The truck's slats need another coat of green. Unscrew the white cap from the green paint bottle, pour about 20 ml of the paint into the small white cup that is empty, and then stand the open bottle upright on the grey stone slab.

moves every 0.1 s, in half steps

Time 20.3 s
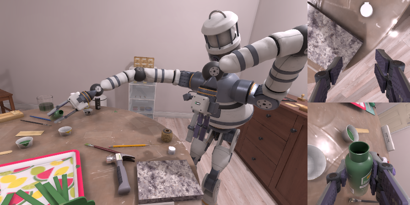C519 R391578415436542436442419505030e480535491 L543566372483597483571524566054e611482378

R498518499525482526500 L580460422479500519500e636542414
R496516498525482526500 L578460421477500518500e635556426
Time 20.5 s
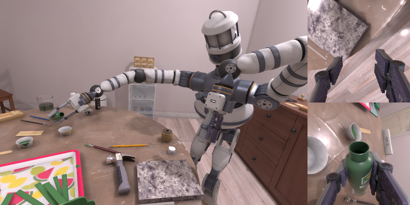C519 R391580415436542436449414494030e480537490 L551562364477594477570533564055e625486370

R498514499525484526500 L579460419477500518500e634570439
R497506497525484526500 L581460420477498518500e630580452
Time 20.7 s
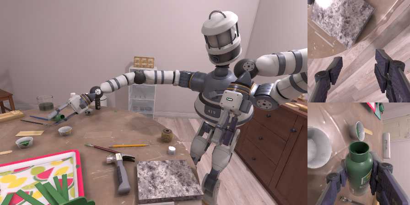C519 R390581415436542436457411484030e480539490 L559558357470591470567542561055e638492364

R497500497525484526500 L581460420477498518500e626588466
R498502495526484525500 L580462422476498520500e619598478
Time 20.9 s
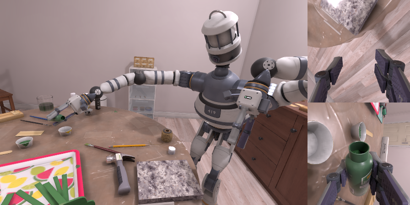C519 R390581415436542436466409474030e480540490 L566554349464586463564551558054e651500360

R498504495524484526500 L577462425479498519500e608606488
R499506493524482526500 L566466435482498516500e582596497
